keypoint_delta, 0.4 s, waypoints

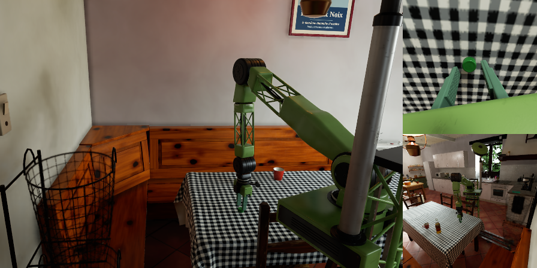R 237 834 1501, 0 100 0, 40 0 -92, 46. Base. Camera 1594, 1 28 96, 100 -3 0

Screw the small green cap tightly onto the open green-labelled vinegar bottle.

R500516501501501500501501500 B500500500
